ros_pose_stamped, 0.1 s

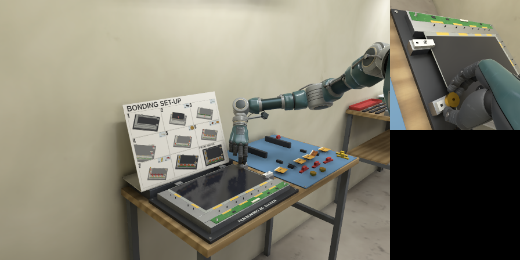R 434 -413 55, -1 0 -100, 19 98 0, 24, tips 15 27 124, 24 65 125, 6 66 126, -10 40 66, -21 39 60. Base. Camera 693 796 565, -5 -95 -30, -100 5 1
pose: {position: {x: 0.4341, y: -0.4127, z: 0.0555}, orientation: {x: -0.097, y: -0.995, z: 0.000, w: 0.005}}
gripper: {position: 0.0239}
thumb: {thumb_x: 0.0149, thumb_y: 0.0269, thumb_z: 0.1242}
index: {index_x: 0.0236, index_y: 0.0654, index_z: 0.1255}
middle: {middle_x: 0.0061, middle_y: 0.0663, middle_z: 0.1256}
ring: {ring_x: -0.0099, ring_y: 0.0403, ring_z: 0.0662}
little: {little_x: -0.0213, little_y: 0.0389, little_z: 0.0596}
base: {forward: 0.0000, left: 0.0000, turn_left: 0.000}

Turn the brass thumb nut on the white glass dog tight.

pose: {position: {x: 0.4339, y: -0.4129, z: 0.0554}, orientation: {x: -0.097, y: -0.995, z: 0.000, w: 0.005}}
gripper: {position: 0.0193}
thumb: {thumb_x: 0.0149, thumb_y: 0.0303, thumb_z: 0.1242}
index: {index_x: 0.0236, index_y: 0.0599, index_z: 0.1255}
middle: {middle_x: 0.0066, middle_y: 0.0667, middle_z: 0.1256}
ring: {ring_x: -0.0099, ring_y: 0.0403, ring_z: 0.0663}
little: {little_x: -0.0207, little_y: 0.0394, little_z: 0.0589}
